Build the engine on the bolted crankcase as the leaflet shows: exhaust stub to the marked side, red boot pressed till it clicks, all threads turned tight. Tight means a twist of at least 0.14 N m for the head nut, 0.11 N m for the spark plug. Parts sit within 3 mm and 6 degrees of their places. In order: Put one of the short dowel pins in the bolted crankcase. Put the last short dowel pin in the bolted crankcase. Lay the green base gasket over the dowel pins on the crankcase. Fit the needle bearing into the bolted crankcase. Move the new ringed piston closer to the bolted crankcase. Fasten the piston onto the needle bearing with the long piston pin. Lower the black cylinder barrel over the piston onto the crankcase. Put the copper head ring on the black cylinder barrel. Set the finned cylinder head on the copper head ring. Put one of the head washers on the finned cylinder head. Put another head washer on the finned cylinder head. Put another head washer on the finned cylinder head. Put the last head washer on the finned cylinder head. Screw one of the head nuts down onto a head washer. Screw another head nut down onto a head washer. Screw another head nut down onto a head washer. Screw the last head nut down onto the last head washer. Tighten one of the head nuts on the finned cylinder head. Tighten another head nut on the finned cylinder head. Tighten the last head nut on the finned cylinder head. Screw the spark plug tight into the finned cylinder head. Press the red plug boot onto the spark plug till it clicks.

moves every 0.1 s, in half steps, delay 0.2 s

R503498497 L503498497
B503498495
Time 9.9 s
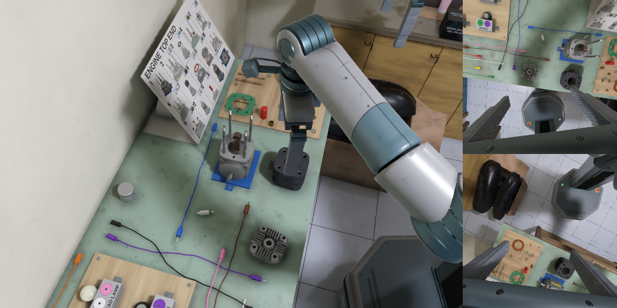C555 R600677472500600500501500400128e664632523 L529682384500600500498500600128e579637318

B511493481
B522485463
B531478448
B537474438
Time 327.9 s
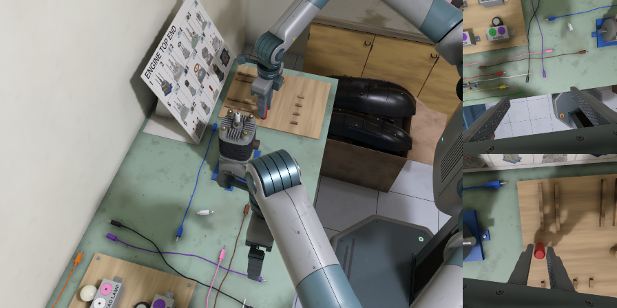C555 R527772483500600500548500588029e589667529 L516712341500600500528500596128e555669269

hold
R503498500500500500497
R501498501500500500496
hold
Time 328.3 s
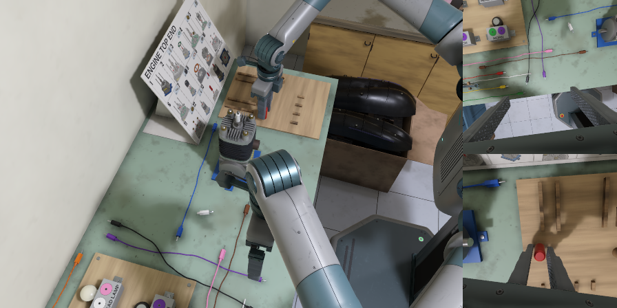C555 R527773483500600500548500588026e588668529 L516712341500600500528500596128e555669269

R501498501500500500497
hold
R503498500500500500497
hold
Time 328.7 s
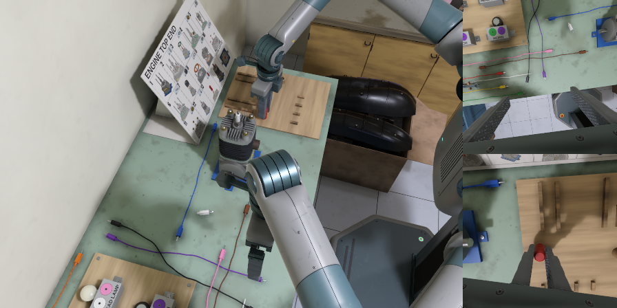C555 R527773483500600500548500588022e588668529 L516712341500600500528500596128e555669269

hold
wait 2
R501478499
R500452494
R494412483
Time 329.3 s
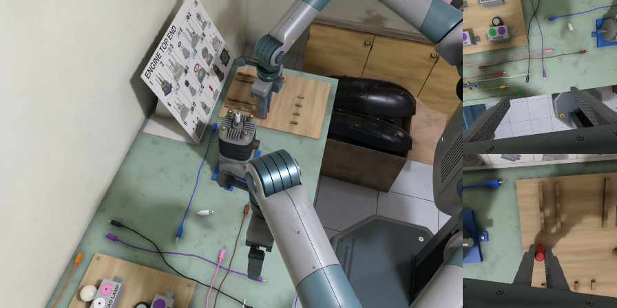C555 R527773483500600500548500588019e588668529 L516712341500600500528500596128e555669269

R487380468e501440476
R477358449500502500500e493430459
R469350432e484426442
R464352420499504499500e477430429
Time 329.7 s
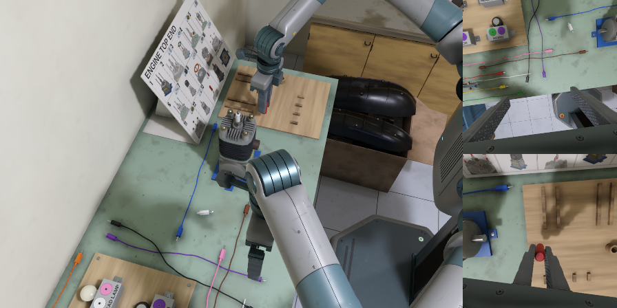C555 R525759480500600500548500588020e589659526 L516712341500600500528500596128e555669269

R461356411
R457362404500504500500
R454368398
R451376390500504500500
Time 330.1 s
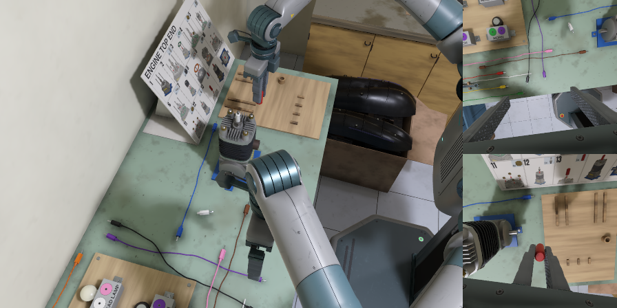C555 R519735467500600500549500587019e586647514 L516712341500600500528500596128e555669269

R450388386
R451410390
R457434401
R467466425
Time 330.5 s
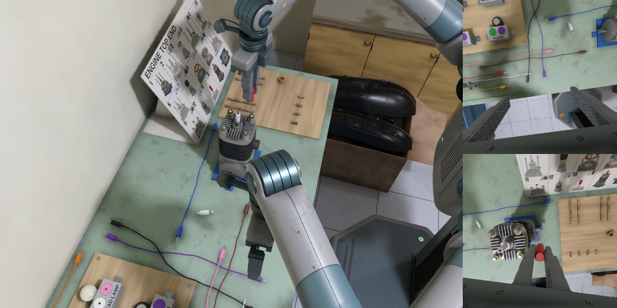C555 R510715448501600500551500586020e579640495 L516712341500600500528500596128e555669269

R479490451
R490502476
hold
hold
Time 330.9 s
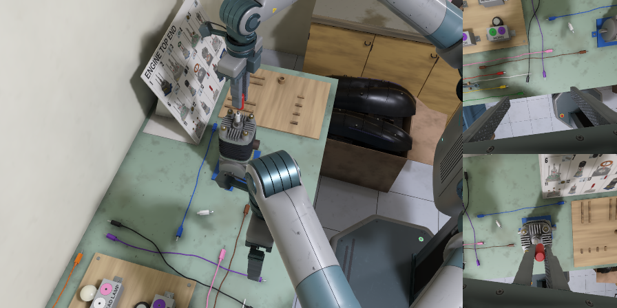C555 R505709437501600500551499586019e575640486 L516712341500600500528500596128e555669269

hold
hold
R503502500500502503500
R503506500
R504512501
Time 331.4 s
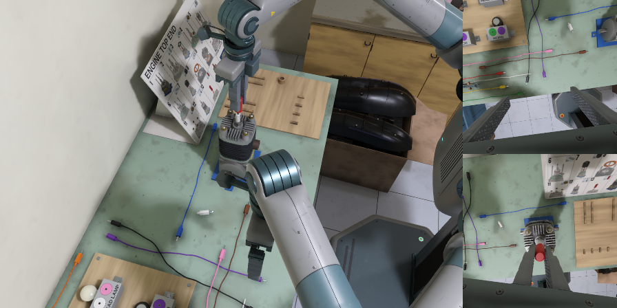C555 R504710435501600500551500586019e574641484 L516712341500600500528500596128e555669269

R504516501
R504528501
R503540500
R501544501
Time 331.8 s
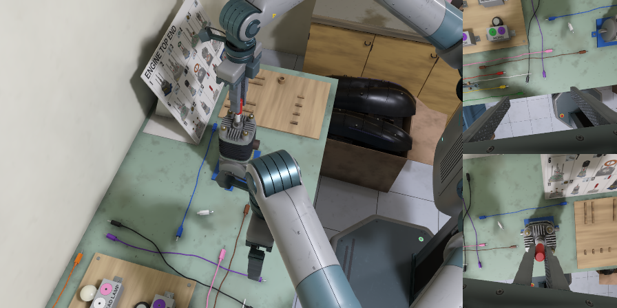C555 R504712435499600500552500585020e574642485 L516712341500600500528500596128e555669269

R503542500
R501528501
hold
R504502501500500500496
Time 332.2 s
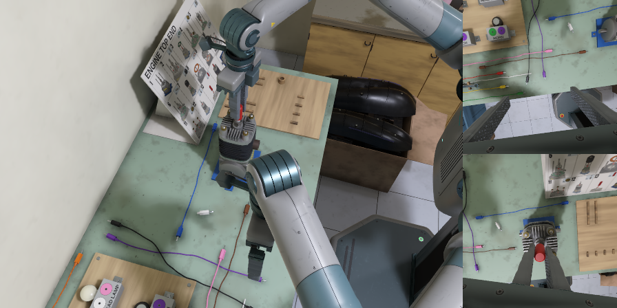C555 R504719435500600500552500585021e573645486 L516712341500600500528500596128e555669269

R504498501500500500509
hold
hold
hold
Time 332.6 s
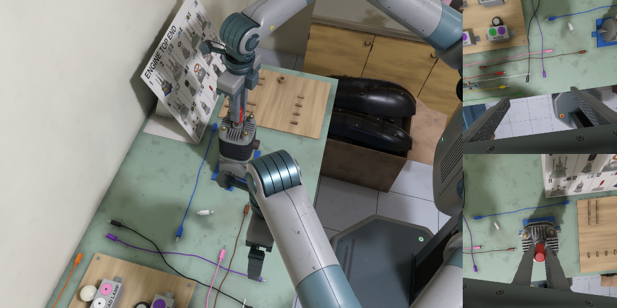C555 R504720435500600500552500585022e573645486 L516712341500600500528500596128e555669269

hold
R503506500500500500490
R503514500
R503522503e493510496
R503528503
R503536503
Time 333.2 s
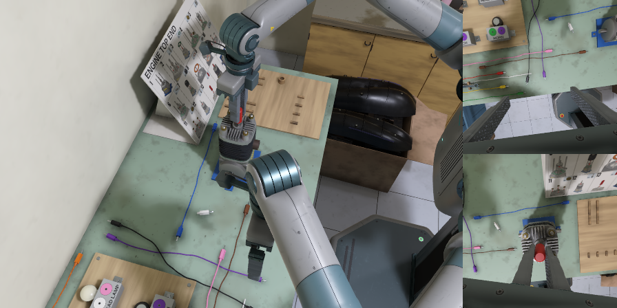C555 R504720435499600500552500585021e573645486 L516712341500600500528500596128e555669269

R501542501
R501544501
hold
hold
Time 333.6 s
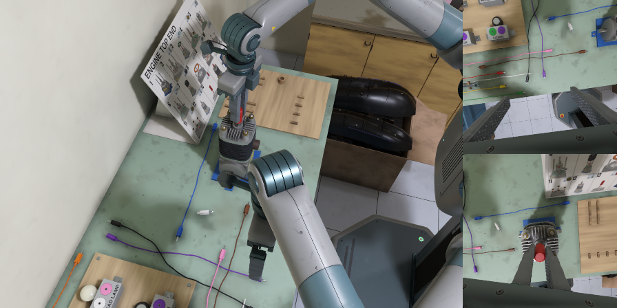C555 R504720435499600500552501585021e573645486 L516712341500600500528500596128e555669269

hold
hold
R503546503
R503550503
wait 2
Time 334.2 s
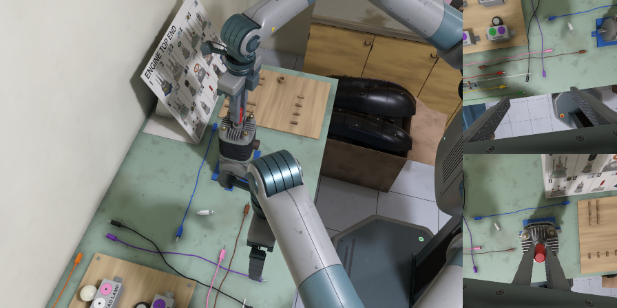C555 R504721435499600500552501585021e572645486 L516712341500600500528500596128e555669270

hold
R503550503
R503554503
R503554503
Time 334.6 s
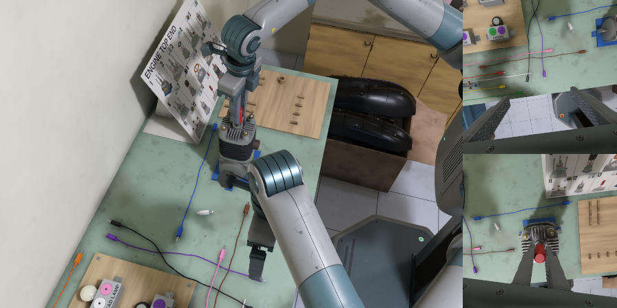C555 R504721435499600500552501585021e572645486 L516712341500600500528500596128e555669270

R503552500
hold
hold
R503536500
R503522500
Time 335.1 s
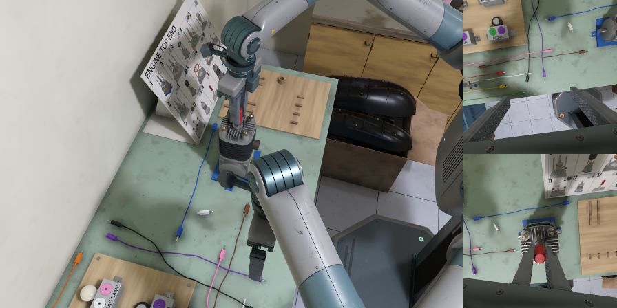C555 R504722435499600500552500585021e572646486 L516712341500600500528500596128e555669270

R503510500
R504500501
R504498501
R504498501500498500510
hold
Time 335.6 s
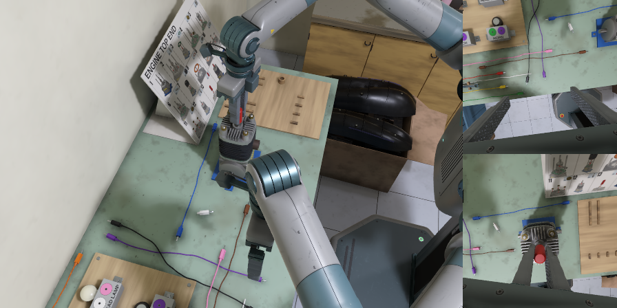C555 R504722435499600500552500585021e573645486 L516712341500600500528500596128e555669269

hold
R504498501499500499500
R504496501
R504480501
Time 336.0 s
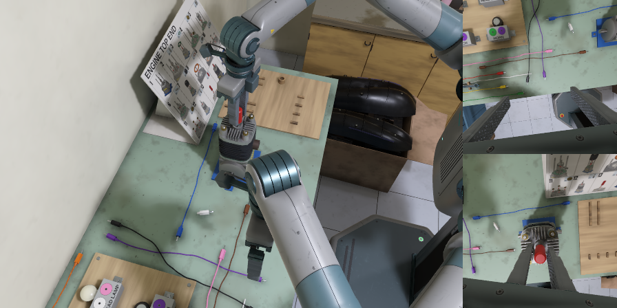C555 R504722435499600501551500586031e573645486 L516712341500600500528500596128e555669269

R504462501
R507442504
R514430508500500500516
R538430524
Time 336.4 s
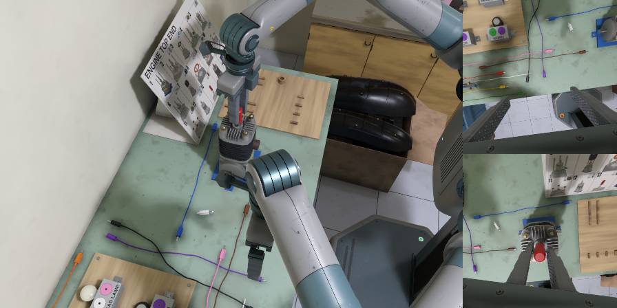C555 R504720435500600500552500586031e573644486 L516712341500600500528500596128e555669269

R564436541500500500540
R594450562500500500540
R615460577500500500540e581452597
R628470584500500500540
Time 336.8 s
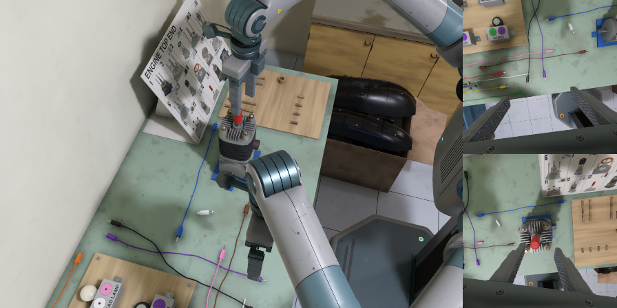C555 R511708439500600500552500586087e581636493 L516712341500600500528500596128e555669269

R629476583500500500512
R618478574
R599480565
R575482549
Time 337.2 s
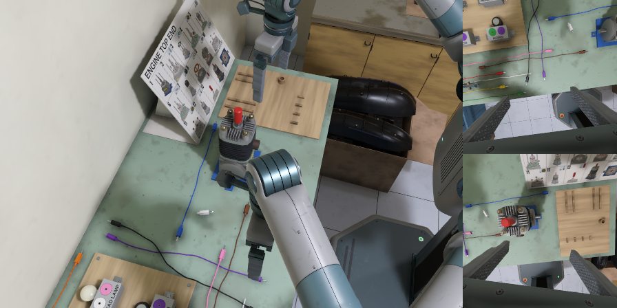C555 R530703452498600500552501586128e597629511 L516712341500600500528500596128e555669269

R553484535
R531490520500500497500
hold
hold
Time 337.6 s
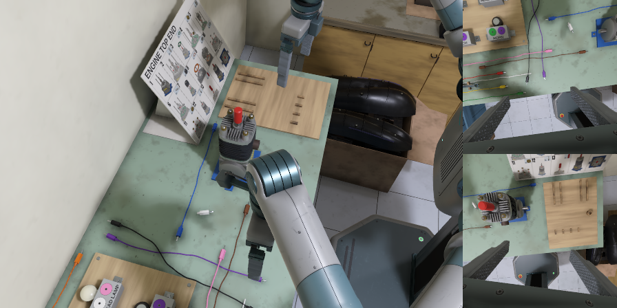C555 R542700460499600500552501586128e605628519 L516712341500600500528500596128e555669269

hold
hold
hold
hold
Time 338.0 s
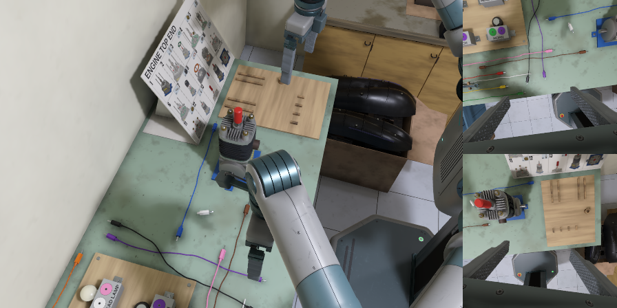C555 R543699460499600500552500586128e606628519 L516712341500600500528500596128e555669269

hold
hold
hold
hold
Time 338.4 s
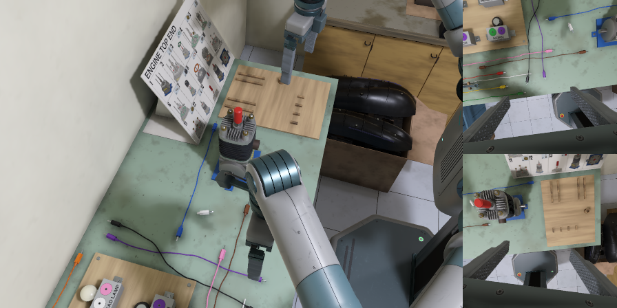C555 R543699461500600500552500586128e605628519 L516712341500600500528500596128e555669269

hold
hold
hold
hold
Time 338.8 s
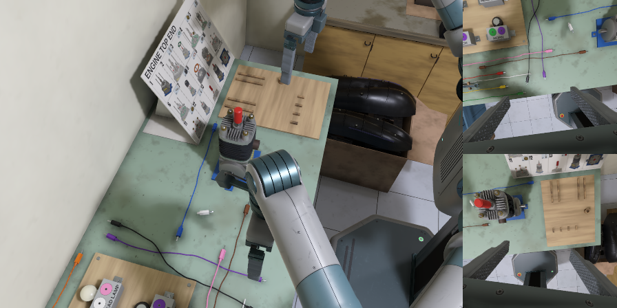C555 R543699461500600500552500586128e605628519 L516712341500600500528500596128e555669269

done
